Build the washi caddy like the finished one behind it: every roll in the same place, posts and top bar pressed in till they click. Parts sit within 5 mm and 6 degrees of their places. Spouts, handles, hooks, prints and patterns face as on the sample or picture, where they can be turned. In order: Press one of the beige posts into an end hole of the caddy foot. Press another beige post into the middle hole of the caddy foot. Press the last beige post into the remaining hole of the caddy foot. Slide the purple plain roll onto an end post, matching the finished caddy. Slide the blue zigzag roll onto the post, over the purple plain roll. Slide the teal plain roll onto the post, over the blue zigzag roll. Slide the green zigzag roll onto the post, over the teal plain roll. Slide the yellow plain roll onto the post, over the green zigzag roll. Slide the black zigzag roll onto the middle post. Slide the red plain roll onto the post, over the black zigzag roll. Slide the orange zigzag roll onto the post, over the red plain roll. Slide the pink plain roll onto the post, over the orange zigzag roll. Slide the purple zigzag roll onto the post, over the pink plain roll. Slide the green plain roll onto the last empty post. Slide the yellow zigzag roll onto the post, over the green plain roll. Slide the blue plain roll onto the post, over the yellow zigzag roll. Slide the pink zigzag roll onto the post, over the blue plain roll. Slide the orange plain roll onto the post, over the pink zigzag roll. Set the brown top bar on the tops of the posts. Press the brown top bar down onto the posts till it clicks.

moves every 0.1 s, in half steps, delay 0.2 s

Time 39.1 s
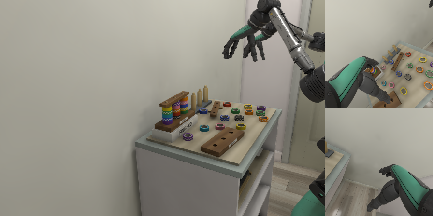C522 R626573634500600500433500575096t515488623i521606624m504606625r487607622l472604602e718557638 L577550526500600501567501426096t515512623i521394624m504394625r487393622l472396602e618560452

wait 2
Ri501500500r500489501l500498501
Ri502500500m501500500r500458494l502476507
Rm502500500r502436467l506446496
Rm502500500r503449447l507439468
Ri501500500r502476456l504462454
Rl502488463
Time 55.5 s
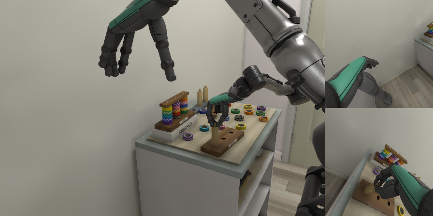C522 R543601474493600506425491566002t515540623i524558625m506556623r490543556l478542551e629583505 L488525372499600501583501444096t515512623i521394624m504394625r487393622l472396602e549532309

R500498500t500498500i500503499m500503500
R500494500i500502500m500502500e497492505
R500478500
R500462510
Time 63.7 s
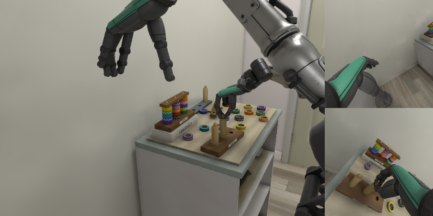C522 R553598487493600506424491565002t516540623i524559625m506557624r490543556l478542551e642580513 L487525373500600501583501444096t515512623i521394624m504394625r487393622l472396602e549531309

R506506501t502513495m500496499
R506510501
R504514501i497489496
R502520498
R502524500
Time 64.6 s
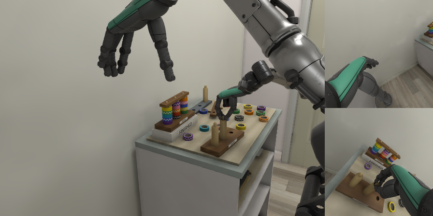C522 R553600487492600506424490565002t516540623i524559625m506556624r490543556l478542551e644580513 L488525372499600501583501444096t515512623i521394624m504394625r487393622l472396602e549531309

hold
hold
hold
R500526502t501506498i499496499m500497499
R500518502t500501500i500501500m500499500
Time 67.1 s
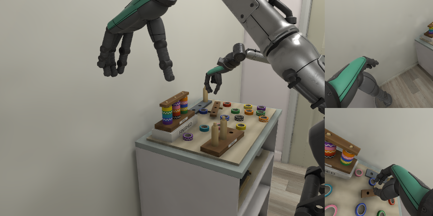C522 R553594554495600505432493573014t515532624i523562625m506561625r490540566l478539559e656566524 L487525373500600501583501444096t515512623i521394624m504394625r487393622l472396602e549531309

R499502610502506500500e468482506
R497502609502506500500
R497502609
R496504603500502500500
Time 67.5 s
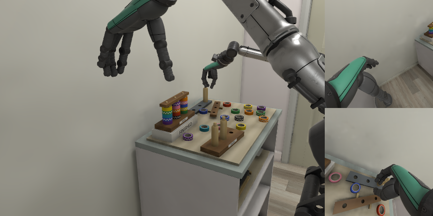C522 R553594578495600506435492576014t515532624i523562625m506561625r490540566l478539559e650563525 L487525373500600501583501444096t515512623i521394624m504394625r487393622l472396602e549531309

R496502583502502500500
R497502556502502500500
R498506528
R496508507
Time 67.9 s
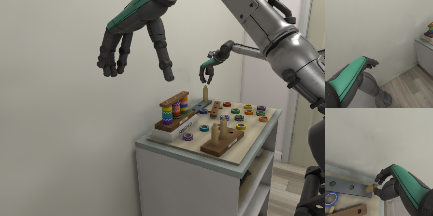C522 R553595599495600506437493577014t515532624i523562625m506561625r490540566l478539559e638558525 L487525373500600501583501444096t515512623i521394624m504394625r487393622l472396602e549531309

R500508500
hold
hold
hold
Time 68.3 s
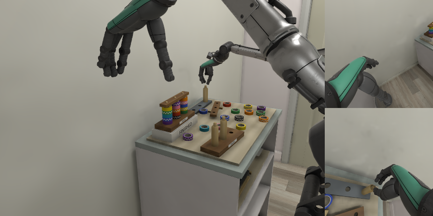C522 R553596601495600506437492577014t515532624i523562625m506561625r490540566l478539559e635557525 L487525373500600501583501444096t515512623i521394624m504394625r487393622l472396602e549531309

R498504500t500501500
R498508500t500505499i500498500m500498500r500500499l501500499
R500512500t500502500r500500501l501500500
R500516500t500502500i500499500r500499500
R500518500t500507498i500497499m500497499r500500498l500500499
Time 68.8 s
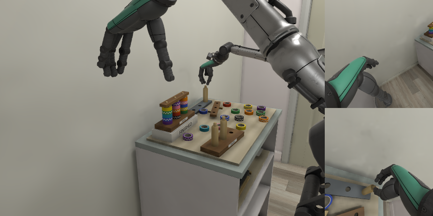C522 R553597601495600506437492577013t515533624i523561625m506561625r490540566l478539559e634557525 L487525373500600501583501444096t515512623i521394624m504394625r487393622l472396602e549531309

R500520500t500501500i500499500m500499500r499500500l500499500
R500518500t500504499i500497499m500497499r500500499l500500499
R500514500t501508497i499495498m500495498r500500497l500500498
Rt501511496l501500497
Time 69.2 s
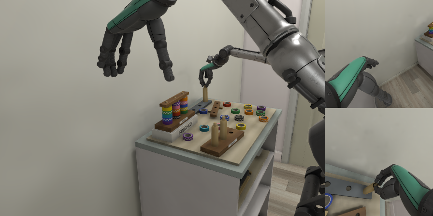C522 R553601601495600506437492577005t515538623i524559625m506559625r490540565l479539559e634558524 L487525373500600501583501444096t515512623i521394624m504394625r487393622l472396602e549531309

Rt501511496l501501497
Ri499496499r500500497
Rl500500498
Ri499495499r500500497l500500498
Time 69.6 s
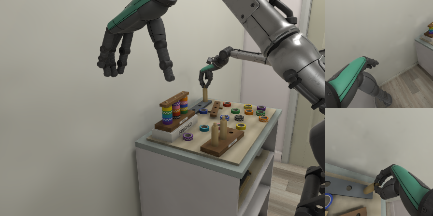C522 R552602601495600507437492577004t515539623i523558624m507557624r490540562l479540556e634558524 L487525372500600501583501444096t515512623i521394624m504394625r487393622l472396602e549531309

R500500500
R500492500r500501497l500501498
R500474500
R501456494
R505448464500498500500m499495498r500501499l500501499
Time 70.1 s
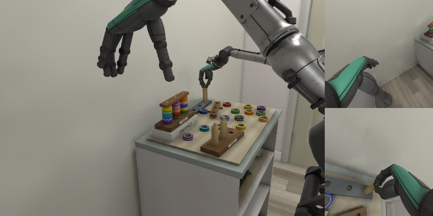C522 R552601601495600506437492577004t515539623i523558625m507557624r490540558l478540553e634558524 L487526373500600501583501444096t515512623i521394624m504394625r487393622l472396602e549532309

R510454431500496500500
R513474405500496500500
R514492391500496500500r499501499e573518504
R514502387498494500500e567512501
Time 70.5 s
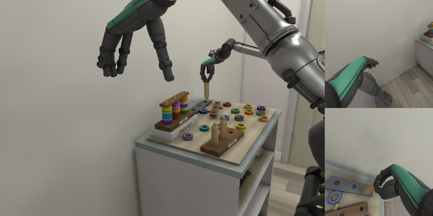C522 R553591591495600507436491576003t515539623i523558625m506557624r490541557l478542552e641559526 L487525373500600501583501444096t515512623i521394624m504394625r487393622l472396602e549531309

R515504385498492500500e557508499
R513504384498492500500
R513504384498494500500
R515502385498494500500
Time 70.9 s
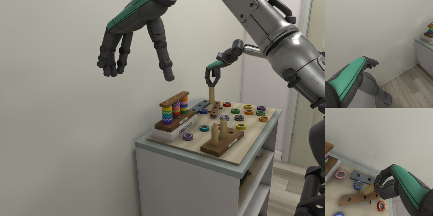C522 R556591567494600507432491573003t515539623i523558625m506557624r490542556l478542551e656562526 L487525373500600501583501444096t515512623i521394624m504394625r487393622l472396602e549531309

R515502385498492500500
R512504386498492498500
R513504384498492498500i499494498m500497499r500501500
R513504384498494500500
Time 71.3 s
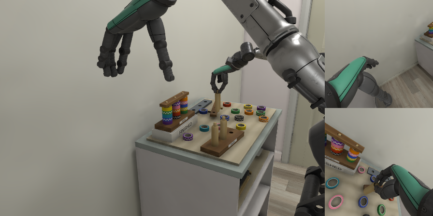C522 R559592542494600507429491570003t515539623i523558625m506556624r490542556l478542551e663564525 L487525373500600501583501444096t515512623i521394624m504394625r487393622l472396602e549531309

R513504384498494500500
R513504384498494500500e481520492
R512502390e473522491
R509502412498498498500
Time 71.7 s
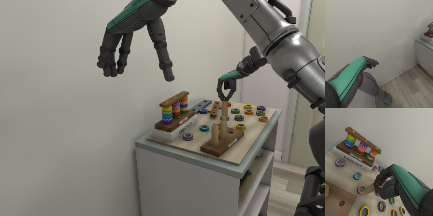C522 R562593517493600506426491566003t515539623i523557625m506557624r490543556l478542551e663568523 L487525373500600501583501444096t515512623i521394624m504394625r487393622l472396602e549531309

R506502438498498498500
R504506468
R502510490
R500508500
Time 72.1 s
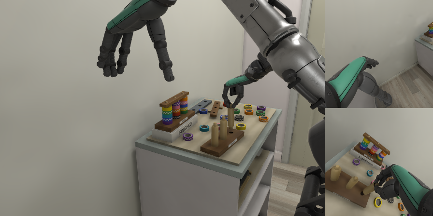C522 R563594500494600505424492565003t515539623i523557625m506557624r490543556l478542551e657572521 L487525373500600501583501444096t515512623i521394624m504394625r487393622l472396602e549531309

hold
R500500500
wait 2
R500504500
R500510500
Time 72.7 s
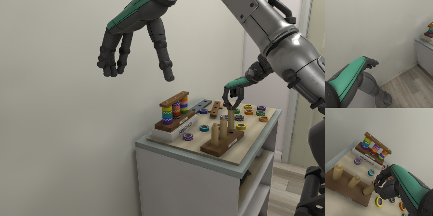C522 R563595500494600505424492565003t515539623i523557625m506557624r490543556l478542551e657573520 L487525373500600501583501444096t515512623i521394624m504394625r487393622l472396602e549531309

R500512500
R500512502
R500512502
R502512500
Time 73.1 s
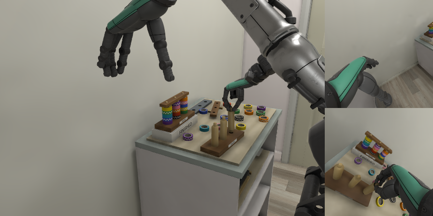C522 R563597500494600505424492565003t515539623i523557625m506557624r490543556l478542551e658573520 L487525373500600501583501444096t515512623i521394624m504394625r487393622l472396602e549531309

hold
hold
hold
R503504496t500511497i499493498m500496499
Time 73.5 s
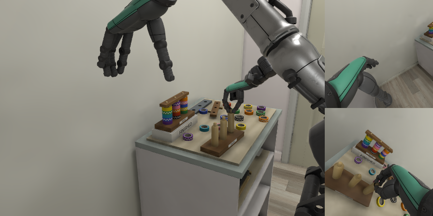C522 R563598500494600505424492565003t515539623i523557625m506557624r490543556l478542551e659574520 L487525373500600501583501444096t515512623i521394624m504394625r487393622l472396602e549531309

R505504495t501512496i499492497
R505508495m500495498
R505514497t501513495i498491497
R502518498
